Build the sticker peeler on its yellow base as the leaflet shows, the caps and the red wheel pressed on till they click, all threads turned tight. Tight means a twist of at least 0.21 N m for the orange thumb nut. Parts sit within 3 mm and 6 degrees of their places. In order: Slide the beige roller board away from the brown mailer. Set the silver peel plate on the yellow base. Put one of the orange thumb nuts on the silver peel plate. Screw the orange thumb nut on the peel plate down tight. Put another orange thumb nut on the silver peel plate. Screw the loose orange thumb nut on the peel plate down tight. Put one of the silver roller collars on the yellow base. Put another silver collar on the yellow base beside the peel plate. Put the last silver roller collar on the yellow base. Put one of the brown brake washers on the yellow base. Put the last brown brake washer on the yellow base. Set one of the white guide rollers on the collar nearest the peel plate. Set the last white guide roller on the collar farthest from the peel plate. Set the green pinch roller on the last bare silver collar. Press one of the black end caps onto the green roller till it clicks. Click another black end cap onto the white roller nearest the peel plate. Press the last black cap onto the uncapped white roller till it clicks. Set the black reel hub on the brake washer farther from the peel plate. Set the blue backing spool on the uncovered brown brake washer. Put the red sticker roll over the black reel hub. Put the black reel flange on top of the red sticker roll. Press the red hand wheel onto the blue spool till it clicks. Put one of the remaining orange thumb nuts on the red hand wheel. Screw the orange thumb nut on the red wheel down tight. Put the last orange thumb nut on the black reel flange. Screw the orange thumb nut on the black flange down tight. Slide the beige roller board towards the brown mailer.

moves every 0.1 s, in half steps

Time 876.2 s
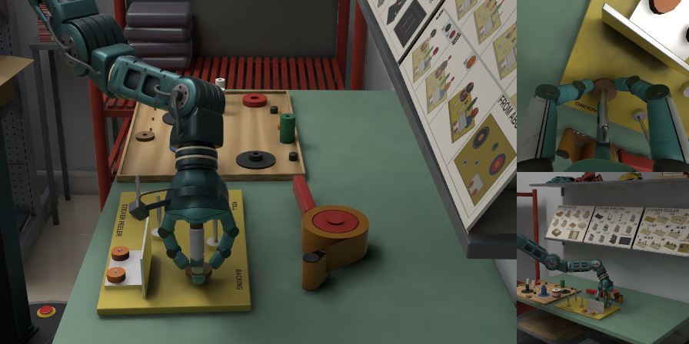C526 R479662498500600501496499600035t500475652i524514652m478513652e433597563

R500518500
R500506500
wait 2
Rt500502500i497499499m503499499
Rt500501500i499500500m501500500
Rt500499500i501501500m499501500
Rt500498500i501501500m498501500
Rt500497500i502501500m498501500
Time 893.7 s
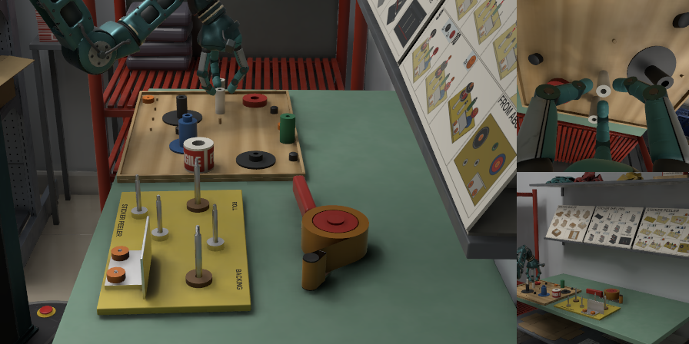C526 R480655672500600500403500522033t500475652i522512653m479512653e415623637

R500520500
hold
R500500500
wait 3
Rt500505500i495497500m505497500
hold
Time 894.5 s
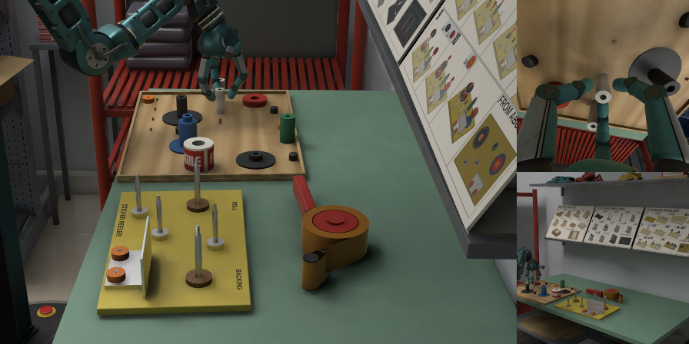C526 R480658672500600501403500522033t500475652i522512653m479512653e415623636

Rt500505500i495497500m505497500
Rt500505500i495497499m505497499
Rt500504500i495497500m505497500
Rt500505500i495497500m505497500
Rt500502499i496498498m504498498
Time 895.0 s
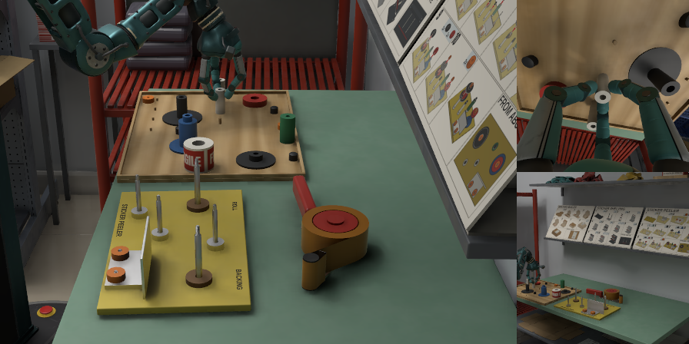C526 R480658672500600501403500522018t500482653i515509654m485509653e415623636

Rt500506496i491495494m509495494
Rt500510494i486492491m513492491
hold
R501484498
R503456497
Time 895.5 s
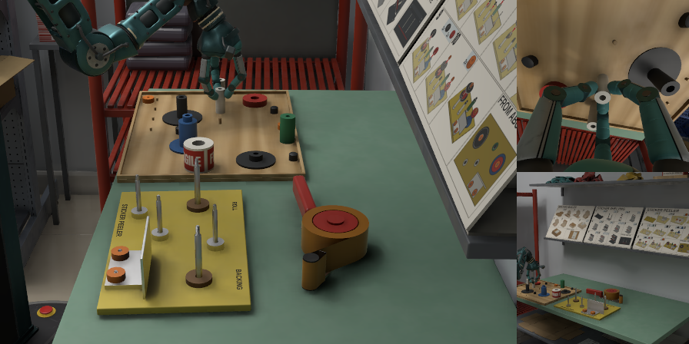C526 R480657672500600500403500522016t500483652i514508652m486508652e415623636

R511432483500504500500
R524422458499508502500
R537426429499514502500
R546438411500518500500
R545454400500520500500
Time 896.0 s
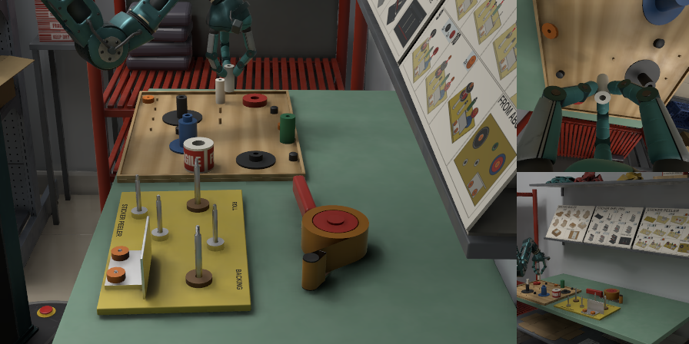C526 R487640659500600501405500531016t500483652i514508652m486508652e423619635

R542466395499520502500
R536470392497520500500
R531474391498520499500
R524478388500520500500
R519482384500520500500
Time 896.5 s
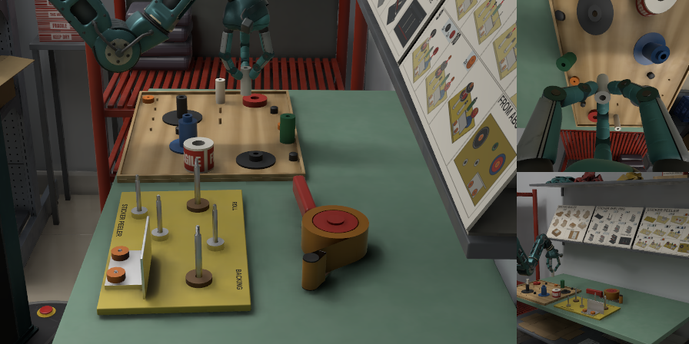C526 R495632631500600501412500547016t500483652i514508652m486508652e431617625

R512484384498520499500
R506486384498522499500
R499486383499522502500
R493488384499520502500
R488490385498520499500
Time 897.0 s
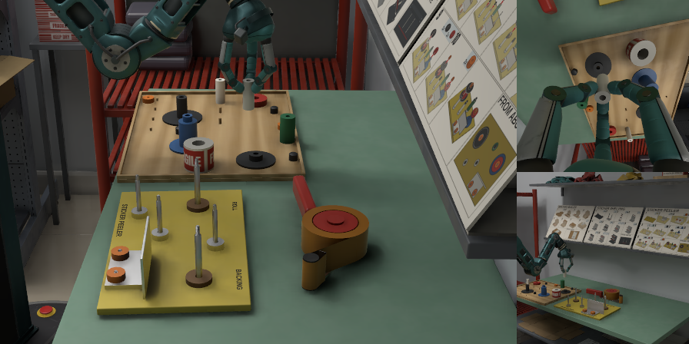C526 R496629604500600501421499562016t500483652i514508652m486508652e435616612

R483492384498522499500
R475494385500522500500
R468494387499520502500
R461494389497520500500
R457496391498520499500
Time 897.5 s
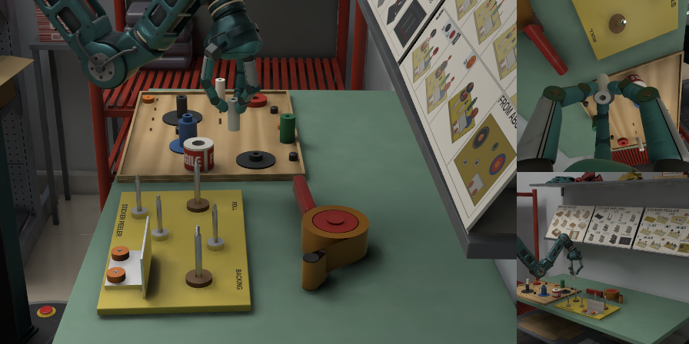C526 R490627574500600501434499575016t500483652i514508652m486508652e433616598

R452498394500522500500
R445498396499522502500
R440500400499522502500
R434502403498520499500
R429504407500520500500
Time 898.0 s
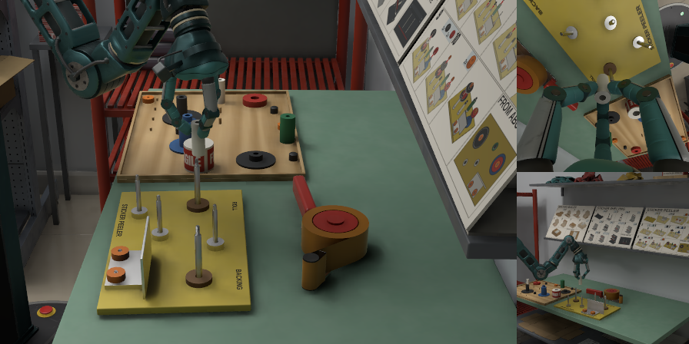C526 R475627545500600501451500587016t500483652i514508652m486508652e427616585

R424508413499520502500
R436518430499518502500
R459532459
R481532482500504500500
R494518495
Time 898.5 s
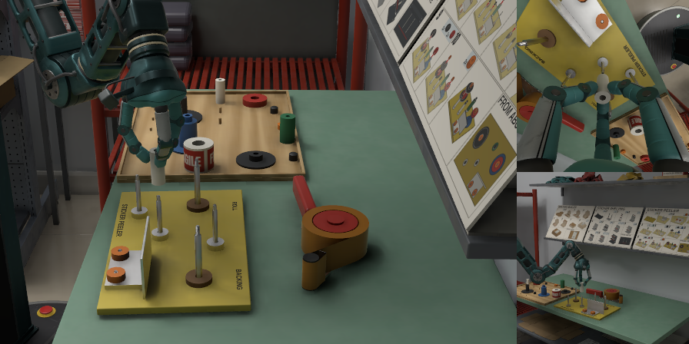C526 R461631530500600501461499592016t500483652i514508652m486508652e419618580

R500506500
R502500501497500500500
hold
hold
R500512500i487491492m511493494
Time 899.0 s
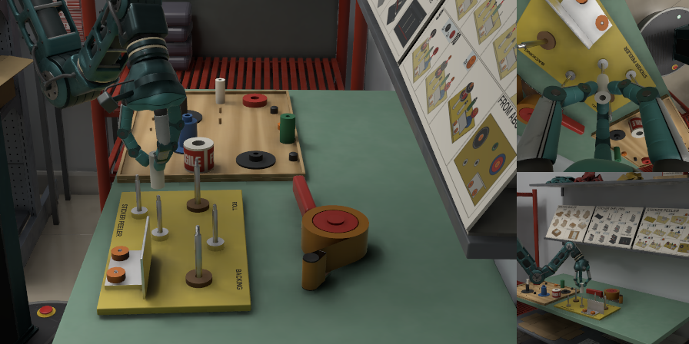C526 R461633530500600500462500592016t500483652i514508652m486508652e418619581

R500528500i487491492m511493494
R500548500i487491493m511493494
R500560500i488491493m512492494
R500568500i488491493m512492494
R499568502i488491493m512492494
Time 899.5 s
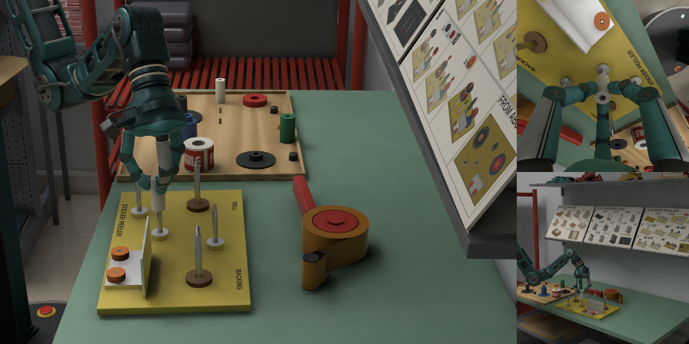C526 R461645530500600500462500592016t500483652i514508652m486508652e414622585

R499556502i488491492m512492493
R500540500i488491492m512492493
R500520500t500509496i488491492m512492493
R500506500i488491493m512492493
Ri488491493m512492493
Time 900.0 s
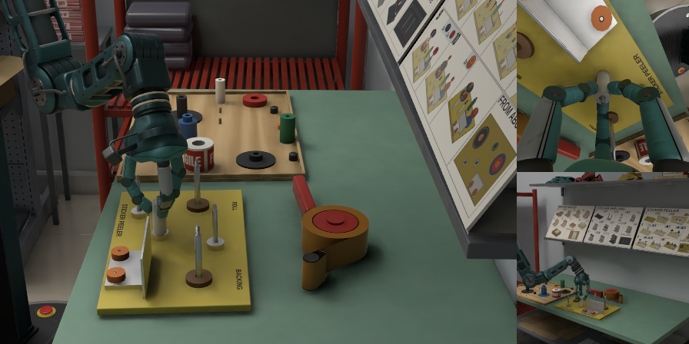C526 R461654530500600500462500592016t500483652i514508652m486508652e411624588

Ri488491493m512492493
Rt500507497i491493495m509494495
Rt500502499i497498498m503498498
Rt500499500i501500500m499500500
Rt500499500
Rt500498500i501501500m499501500
Rt500498500i502501500m498501500
Rt500494500i505503500m494504500
Rt500495500i505503500
hold
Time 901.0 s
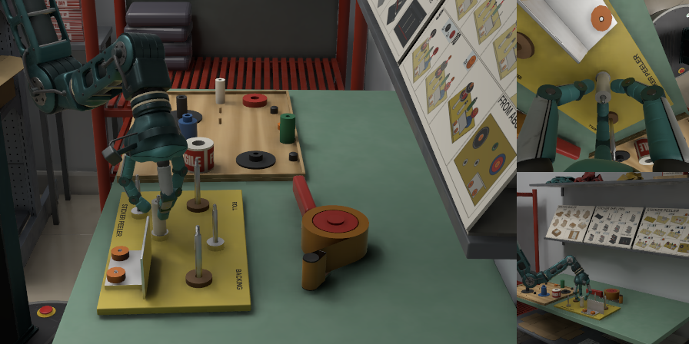C526 R461654530500600500462500592027t500477652i519511652m481511652e411624588

hold
R500496500
R500472500
R502446501
R516430513i501500500
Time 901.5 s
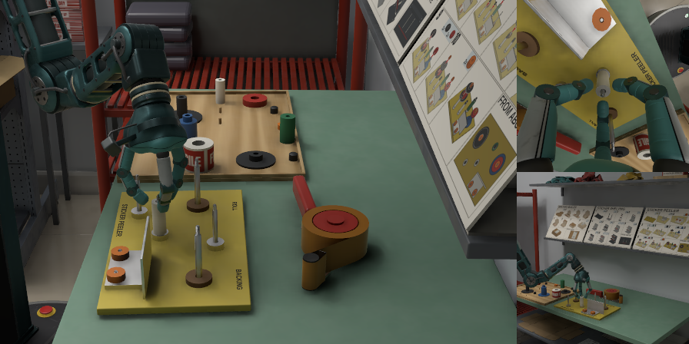C526 R461650530500600500462500592033t500475652i521512652m478512652e413623586

R533432529502496501500
R557452554502492501500
R573476572500490500500
R576492584500490500500
R574494590500490500500
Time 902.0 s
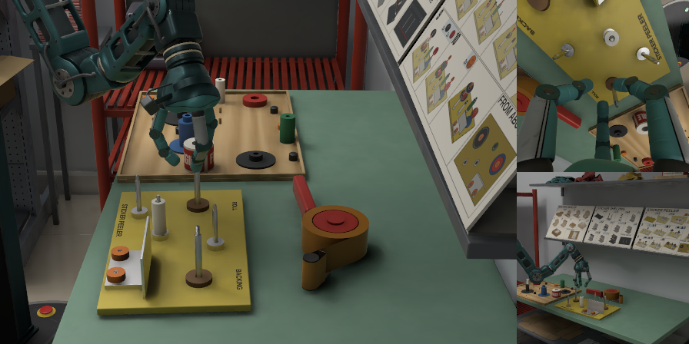C526 R475638544500600499456500590033t500475652i522513652m478512652e423620589

R568496594503490500500
R563498597503490500500
R557498598500490500500
R553500602500490500500
R547500605501490498500
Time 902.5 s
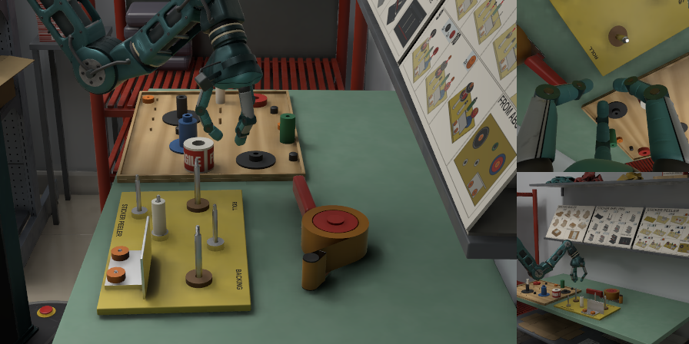C526 R491638569500600500448500586034t500475652i522513652m478512652e430618599

R541500608501490498500
R534500610500490500500
R530500612500490500500
R525502613500490500500
R519502613503490500500
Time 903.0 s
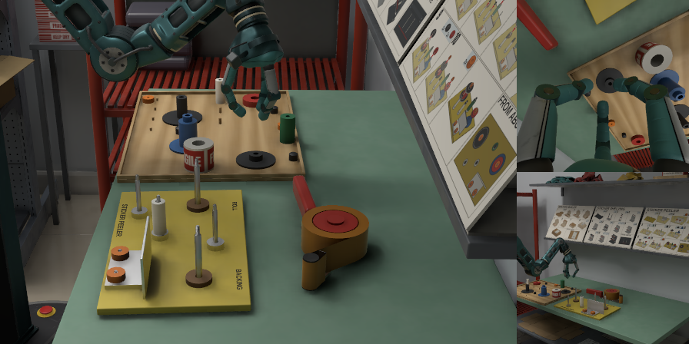C526 R500638598500600499441501581034t500475652i522513652m478512652e435616612

R512504613503490500500
R506504613500490500500
R501504614500490500500
R495504614500490500500
R489506615502490501500
